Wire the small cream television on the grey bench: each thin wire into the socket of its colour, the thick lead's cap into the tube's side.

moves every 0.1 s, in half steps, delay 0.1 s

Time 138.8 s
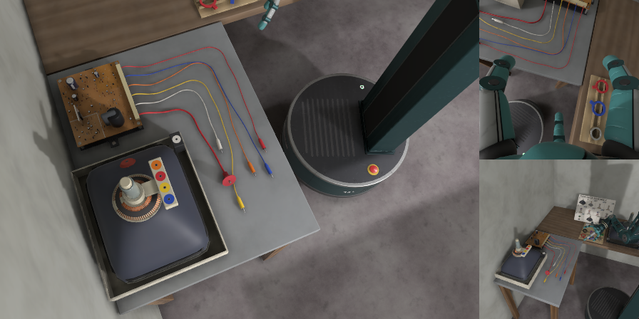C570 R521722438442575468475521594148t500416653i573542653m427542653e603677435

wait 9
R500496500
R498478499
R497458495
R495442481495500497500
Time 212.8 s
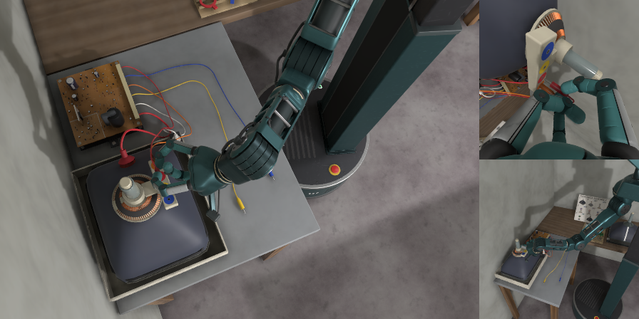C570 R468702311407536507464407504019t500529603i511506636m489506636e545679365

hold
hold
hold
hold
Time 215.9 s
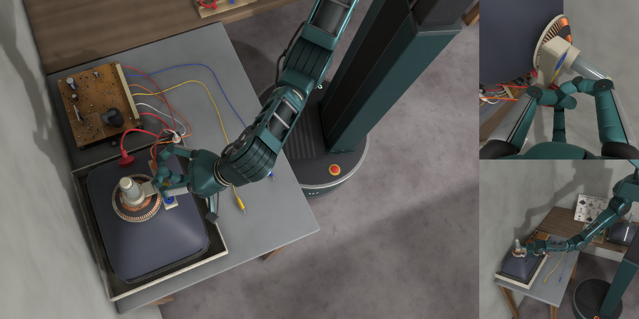C570 R468706311407535507465406505011t500520620i509505635m490506635e545681366

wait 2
R504502499t500495503i475485472m526485472
R508500498t500480511i488493488m513493488
R514500498t500469514i503502499m498501499
R520498499t500468514i507504501m494504501
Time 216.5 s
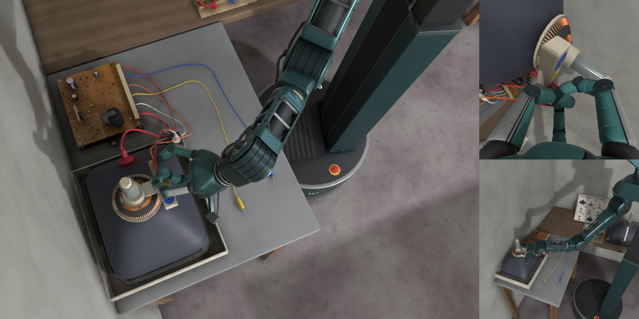C570 R468706311407535507466406506005t500510624i510506636m490506636e546681366

R528496497t500468514i507504500m493504500
R532494496t500482506
R540494496498502499500t500493502i502501501m498501501
R548494496497502495500t500502499
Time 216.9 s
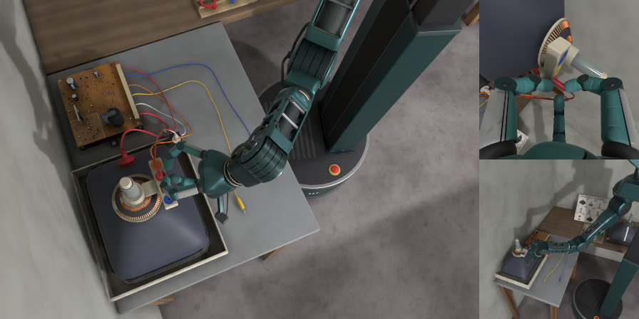C570 R476705310407535507465407506024t500477637i517510636m483510636e549683366

R549500498491506488500t500504499i499499500m501499500
R545512499487508481500
R535522499483512475500
R529530499482512471500
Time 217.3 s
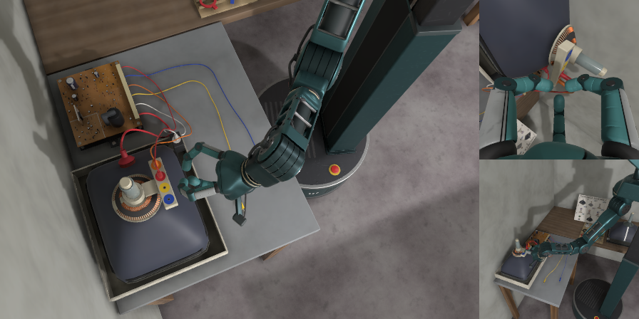C570 R485707310412547508454412516020t500481636i516509637m484509636e551684366

R520532499480512470500
R518534499480514470500
R518536499480514470500
R518536499480514470500
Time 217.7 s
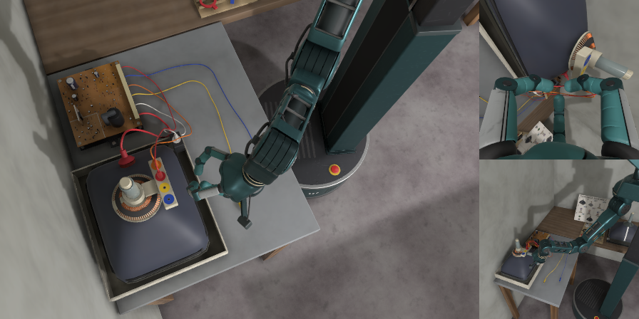C570 R489713309423564508441425530020t500481636i516509637m484509636e549684367

R519538501480512470500
R520538499480512470500
R521540501480514470500
R521542501480514470500
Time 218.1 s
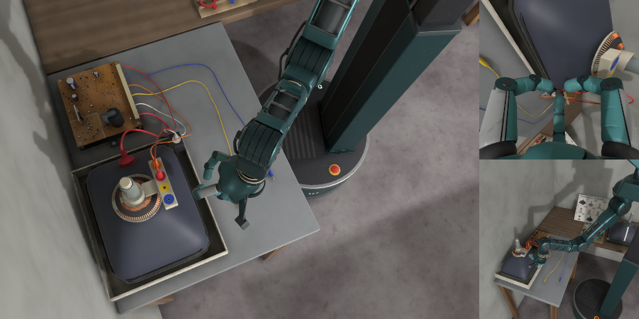C570 R495723309441581504430447548020t500481636i516509637m484509636e546686371

R521542501480514470500
R518542499480514470500
R519540501480514470500
R519540501480514470500
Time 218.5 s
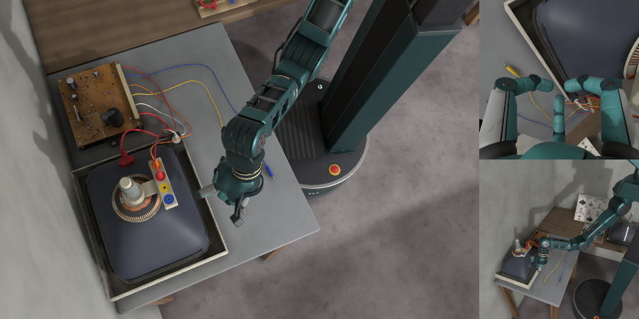C570 R499731309458591498427467559020t500481636i516509637m484509636e544688376

R519538501480514470500
R519538501482514470500
R519534503482514470500
R519532503480514470500
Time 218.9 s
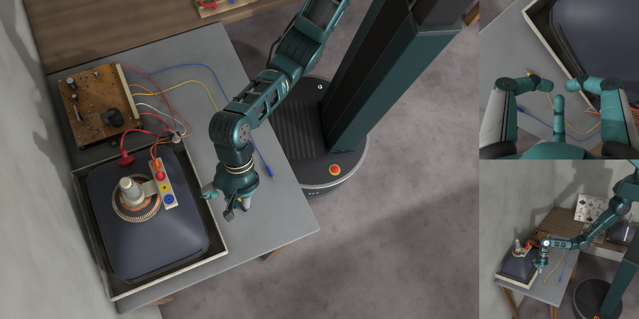C570 R504739309478597489429492570020t500481636i516509637m484509636e543691381

R522532507480514470500
R525528508480516470500
R527526510482516470500
R528524511482516471500
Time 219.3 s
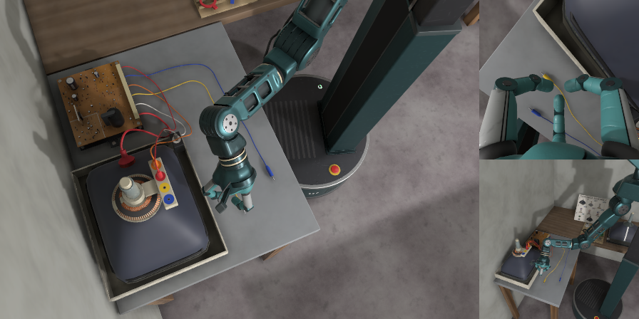C570 R510746310499597475440519577020t500481636i516509637m484509636e543694387

R527524510480516472500
R525528510480516472500
R519534510483516473500
R512540505486514477500
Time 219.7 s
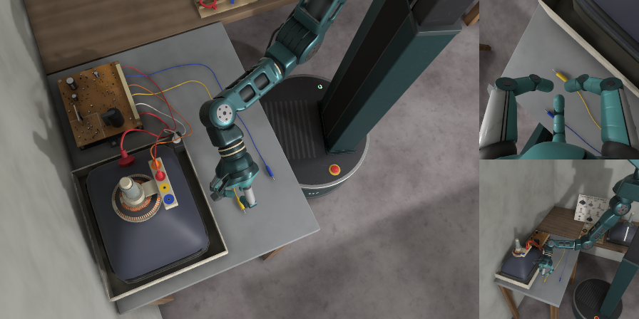C570 R515751312515591462455540580020t500481636i516509637m484509636e546698394

R502546501490510484500
R494546500496508491500
R492532500499504496500
R496514499
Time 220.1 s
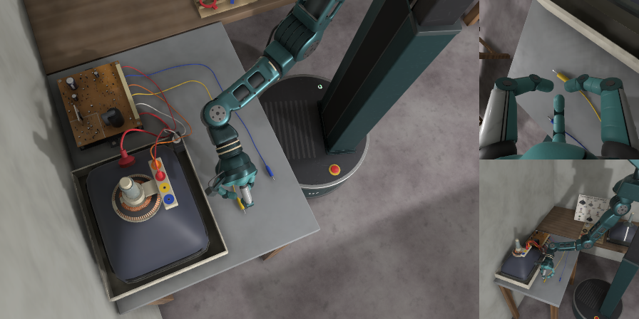C570 R515759312520588457463547580020t500481636i516509637m484509636e543697393

hold
R500500500
hold
hold
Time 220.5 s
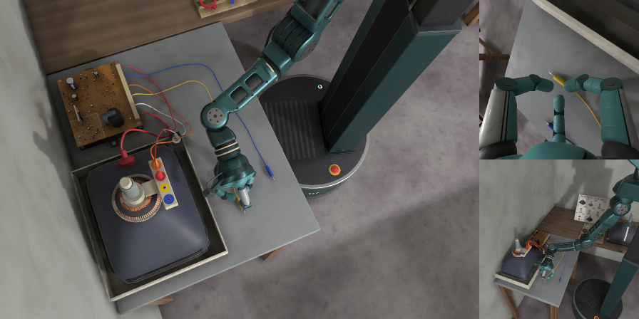C570 R515760312520588457463547580020t500481636i516509637m484509636e543697393

R502506493500498500500
R504514484500496500500
R504520484500496500500
R502522493
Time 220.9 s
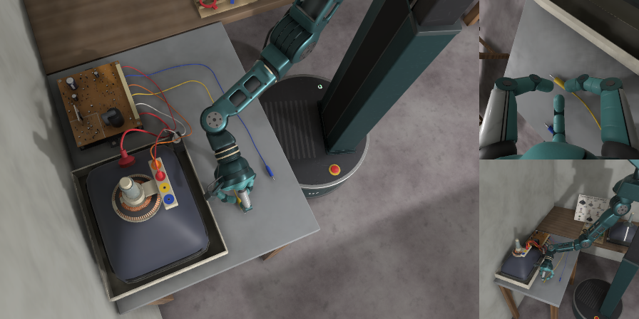C570 R515762309520588457461547579020t500481636i516509637m484509636e541694390

R502518500
R500512500
R500506500
hold
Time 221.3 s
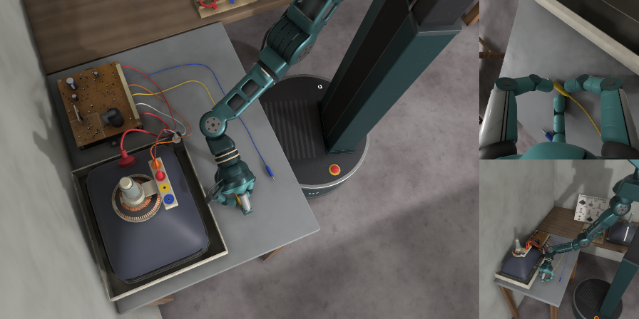C570 R515765309521588457461547579020t500481636i516509636m484509636e539693388

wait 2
Ri499500500m501500500
Rt500504500i496498500m504498500
hold
Rt500505500i496498500m504498500
Rt500504500i496498500m504498500
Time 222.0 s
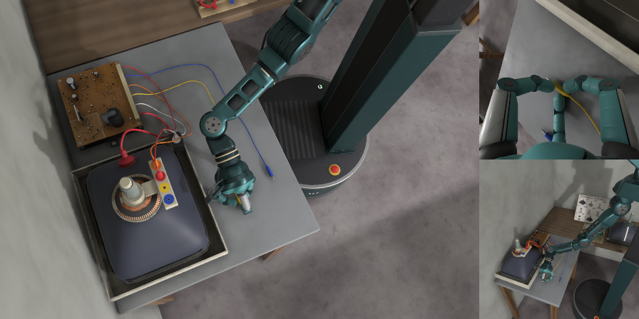C570 R516765309521588457461547579013t500485636i513507636m487507636e540693389

Rt500504500i496498500m504498500
Rt500504500i500500499m500500499
Rt500505500i500500499m500500499
hold
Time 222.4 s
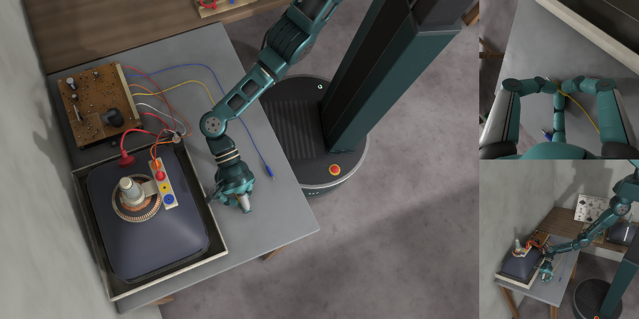C570 R516765309521588457461547579009t500489636i512507637m488507637e540693389

Rt500504500
Ri499499499m501499499
Rt500504496i492495494m508495494
Rt500509493i485492488m515491488
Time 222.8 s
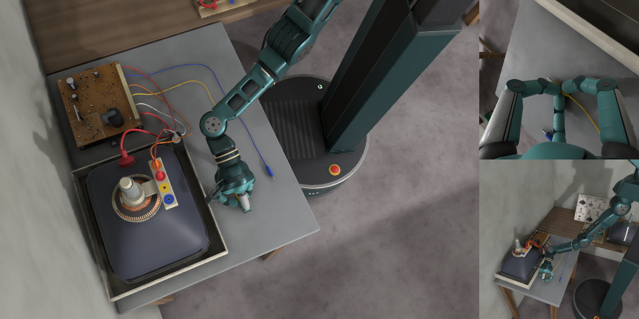C570 R516765309521588457461548579005t500495634i512507636m488507637e540693389

Rt500511491i482489484m519489484
hold
Rt500504496
Rt500502498
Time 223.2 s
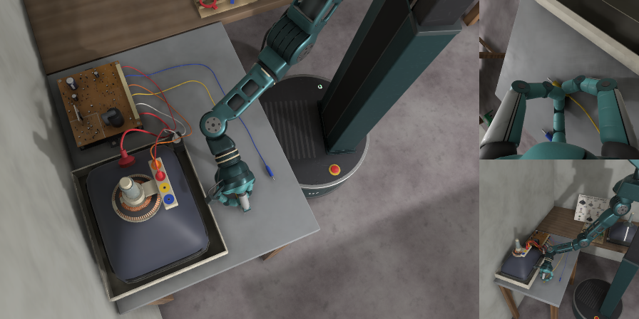C570 R516765309521588457461547579003t500501629i512507636m488507637e540693388

hold
hold
R500500500
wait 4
Rt500513492i488493491m512493491
hold
Rt500512491
Rt500512490
